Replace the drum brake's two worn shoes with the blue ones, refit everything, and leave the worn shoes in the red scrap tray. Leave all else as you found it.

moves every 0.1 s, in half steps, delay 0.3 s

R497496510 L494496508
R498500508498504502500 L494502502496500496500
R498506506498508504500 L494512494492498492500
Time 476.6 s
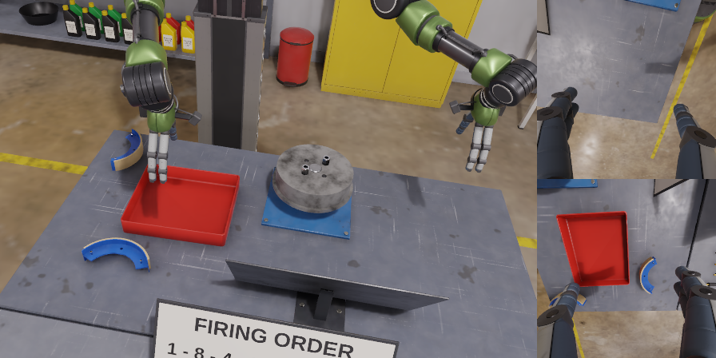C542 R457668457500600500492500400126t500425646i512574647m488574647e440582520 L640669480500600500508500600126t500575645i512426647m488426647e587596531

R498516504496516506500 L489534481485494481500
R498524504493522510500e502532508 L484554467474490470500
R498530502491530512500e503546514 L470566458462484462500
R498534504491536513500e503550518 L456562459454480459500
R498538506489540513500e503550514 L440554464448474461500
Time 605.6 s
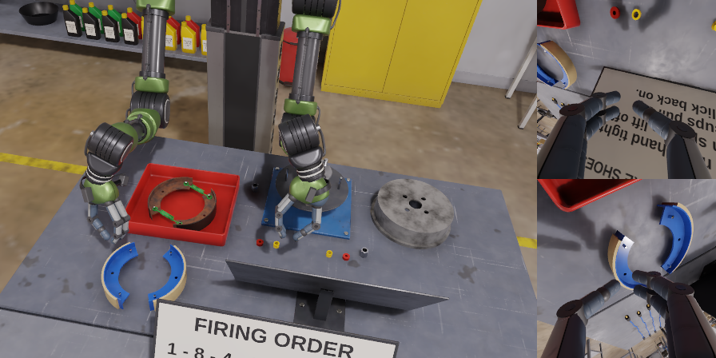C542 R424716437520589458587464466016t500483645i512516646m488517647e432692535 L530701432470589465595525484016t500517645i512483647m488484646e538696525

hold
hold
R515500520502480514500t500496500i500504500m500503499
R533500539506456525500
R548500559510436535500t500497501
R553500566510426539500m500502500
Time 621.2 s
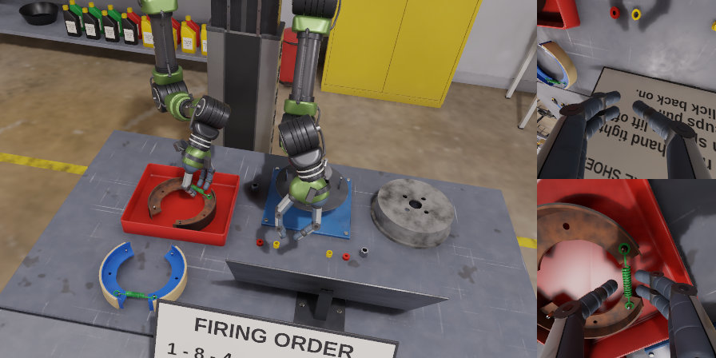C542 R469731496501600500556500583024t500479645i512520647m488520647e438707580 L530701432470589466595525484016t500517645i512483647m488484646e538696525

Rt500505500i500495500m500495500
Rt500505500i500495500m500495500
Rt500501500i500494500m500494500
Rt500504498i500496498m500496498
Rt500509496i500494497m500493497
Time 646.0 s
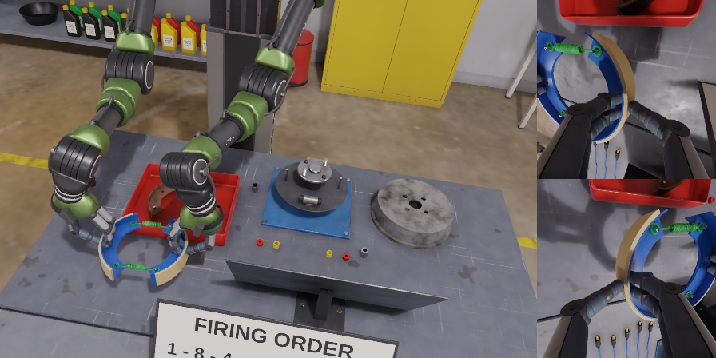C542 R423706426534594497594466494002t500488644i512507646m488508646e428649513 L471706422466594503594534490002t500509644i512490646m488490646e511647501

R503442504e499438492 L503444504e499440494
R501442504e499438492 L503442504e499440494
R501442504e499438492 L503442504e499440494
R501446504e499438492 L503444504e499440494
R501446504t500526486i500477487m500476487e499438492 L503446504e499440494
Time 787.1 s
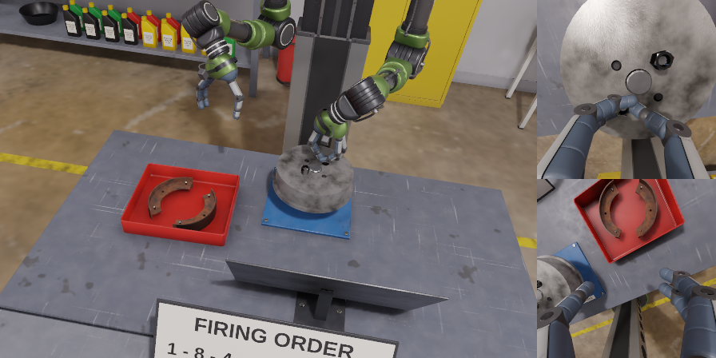C542 R482678522497598482414506551089t500446646i512553647m488552647e521656603 L557703504500600500408500539000t500511643i512505639m488484646e618657570

L507498505502516500500
L509498503500516500500
L509498505500516500500
L509498505500516500500
L509498505500516500500
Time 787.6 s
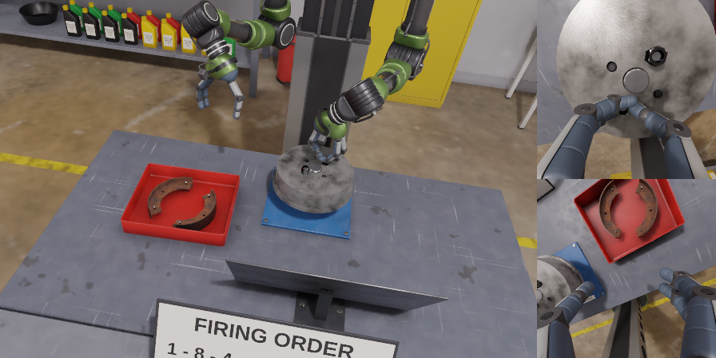C542 R483678522497598482414506551089t500446646i512553647m488552647e521656603 L557703504500600500414500550000t500510643i512505639m488484646e617657569

L509498505500516500500i500508495m500530484
L504498501500496500500
hold
Lt500472483i500507496
hold
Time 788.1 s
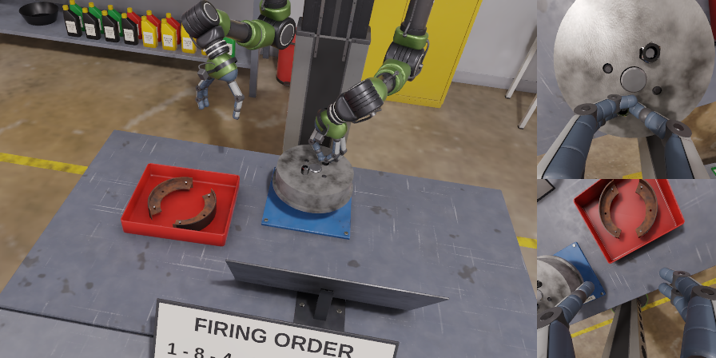C542 R482678522497598482414506551089t500446646i512553647m488552647e521656603 L557703504500600500419500559000t500511644i512505639m488484646e616657567

hold
L502500502
hold
hold
hold
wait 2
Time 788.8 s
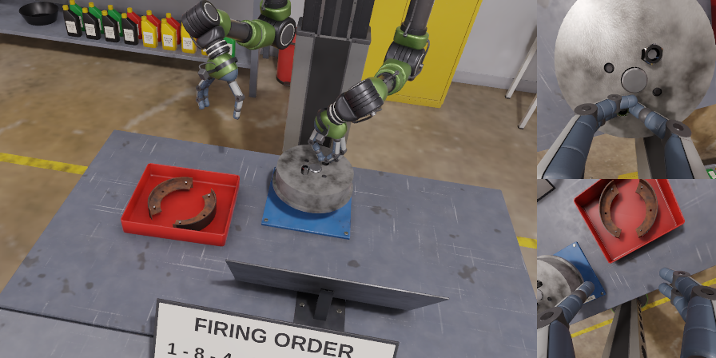C542 R483678522497598482414506551089t500446646i512553647m488552647e521656603 L557703504500600500417500555000t500510643i512505639m488483646e616657567

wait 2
Lt500479489i500505497m500524489
Lt500493497i500502499m500509497
Lt500501500i500499500m500499500
Lt500503500i500497500m500498500
Lt500503500i500496500m500497500
Lt500503500i500495501m500497500
Lt500509501i500480506m500493500
Li500473508m500496500
Lt500506501i500470507m500500499
Li500476505m500502500
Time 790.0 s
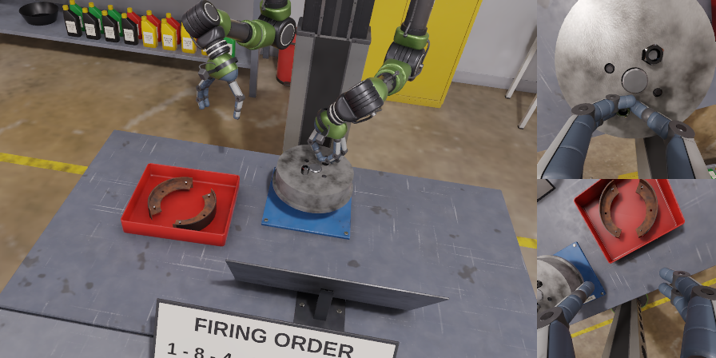C542 R483678522497598482414506551089t500446646i512553647m488552647e521656603 L557703503500600500417500555006t500514644i512503638m488480647e616657567

L500494502i500494502m500502500
L500476502i500505500
L504454501t500507500i500502499m500495500
L514430500498496500500t500515500i500491499m500486500
L529414502496492501500t500522501i500481500m500478500
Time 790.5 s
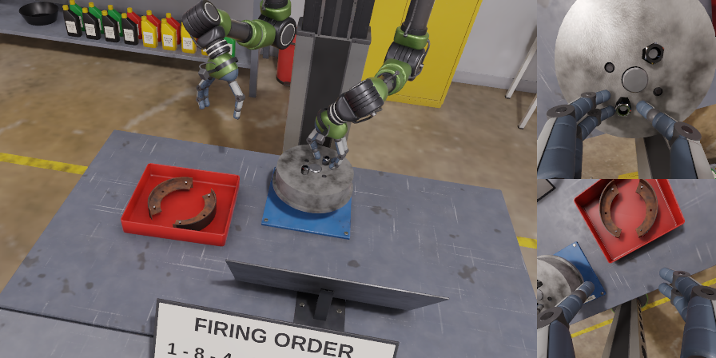C542 R483678522497598482414506551089t500446646i512553647m488552647e521656603 L557703504500600500417500555032t500522645i512469648m488477647e616657567

L553402500494480503500t500525500i500476500m500475500
L577402500491472505500
L607426498490462503500
L629456498490458502500
L643480496490454502500
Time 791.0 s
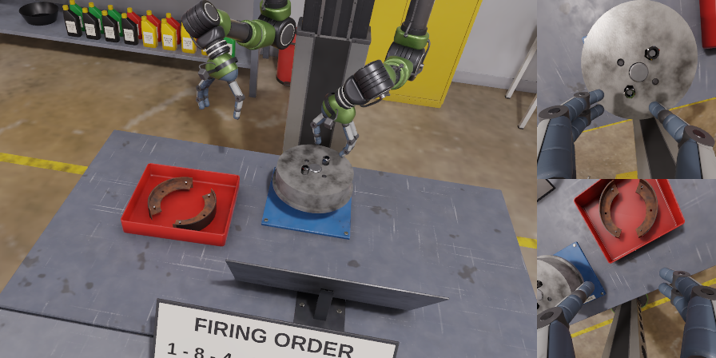C542 R483678522497598482414506551089t500446646i512553647m488552647e521656603 L560690503500600499415501553061t500540646i512461647m488461647e616657568

L649494495488452504500
L651500495488450504500
L649502495487450506500
L645500496487450506500
L635500495489454506500m500499500
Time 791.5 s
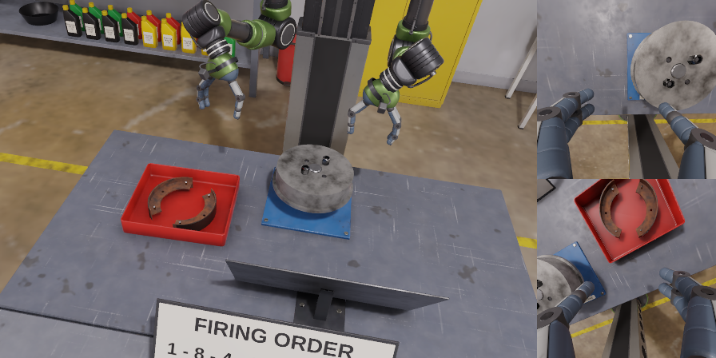C542 R483678522497598482414506551089t500446646i512553647m488552647e521656603 L585678502498600491404500526089t500554645i512448647m488448647e620657581

L613502497491462505500
L587502497492472503500
L552502498
L524502500498492500500
hold
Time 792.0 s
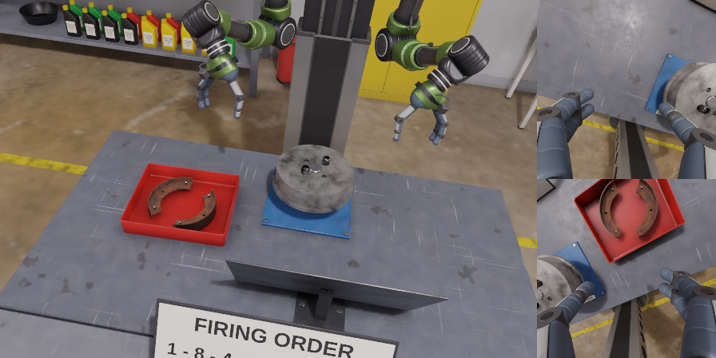C542 R483678522497598482414506551089t500446646i512553647m488552647e521656602 L617678500497598481401494488089t500554645i512448647m488447647e613656590

hold
hold
L500498502
hold
hold
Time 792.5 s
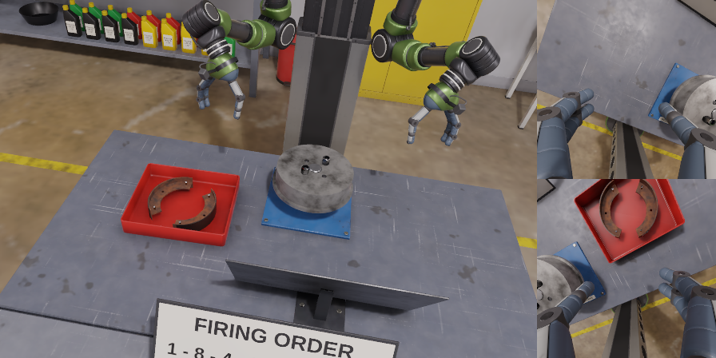C542 R483678522497598482414506551089t500446646i512553647m488552647e521656603 L624678500497598479402493481089t500554645i512448647m488447647e611656589

hold
hold
hold
hold
hold
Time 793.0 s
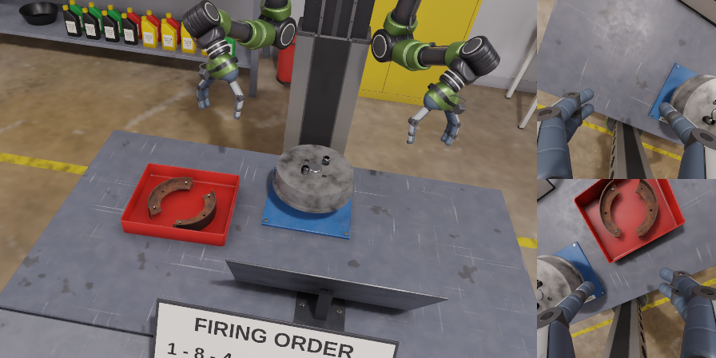C542 R483678522497598482414506551089t500446646i512553647m488552647e521656603 L624678500497598479402493481089t500554645i512448647m488447647e611656589

hold
hold
hold
hold
hold
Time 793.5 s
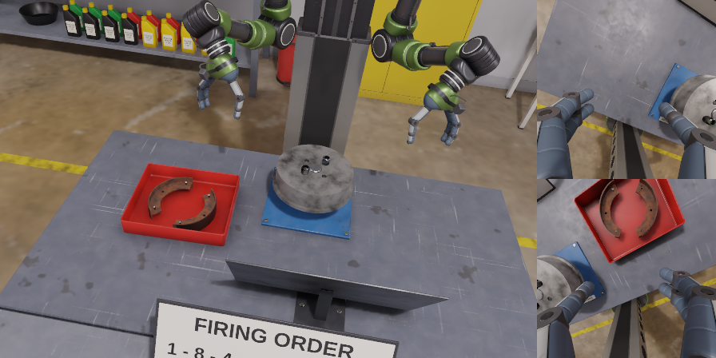C542 R483678522497598482414506551089t500446646i512553647m488552647e521656603 L624678500497598479402493481089t500554645i512448647m488447647e611656589

done
